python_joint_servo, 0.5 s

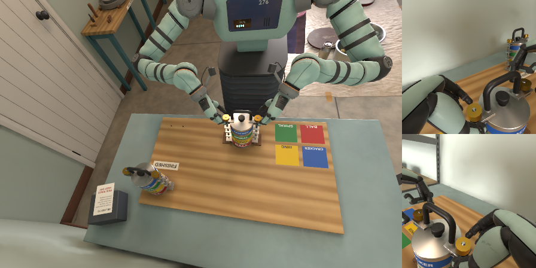R joints 45 55 -38 123 76 -68 84, 452 -77 180, -14 56 -82, 97 23 -1, 22, tips 12 15 104, 12 63 106, 6 36 62. L joints 44 43 -37 126 66 -84 102, 449 42 181, -5 -58 -82, -100 8 0, 22, tips 13 -15 104, 13 -63 105, 5 -36 62. Torso joints 258. Base. Camera 835 16 775, -44 -25 -86, -17 97 -19
right.servo_j([0.783, 0.952, -0.665, 2.151, 1.329, -1.183, 1.472])
right.gripper.move(0.022)
right.move_thumb(0.012, 0.015, 0.104)
right.move_index(0.012, 0.063, 0.106)
right.move_middle(0.006, 0.036, 0.062)
left.servo_j([0.761, 0.749, -0.643, 2.205, 1.146, -1.465, 1.783])
left.gripper.move(0.022)
left.move_thumb(0.013, -0.015, 0.104)
left.move_index(0.013, -0.063, 0.105)
left.move_middle(0.005, -0.036, 0.062)
torso.move(0.258)
base.move(0.000, 0.000, 0.000)

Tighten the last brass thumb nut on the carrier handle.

right.servo_j([0.780, 1.041, -0.608, 2.169, 1.421, -1.157, 1.435])
right.gripper.move(0.030)
right.move_thumb(0.012, 0.008, 0.104)
right.move_index(0.012, 0.071, 0.106)
right.move_middle(0.006, 0.037, 0.062)
left.servo_j([0.748, 0.835, -0.573, 2.249, 1.225, -1.439, 1.760])
left.gripper.move(0.031)
left.move_thumb(0.013, -0.008, 0.104)
left.move_index(0.013, -0.071, 0.105)
left.move_middle(0.005, -0.036, 0.061)
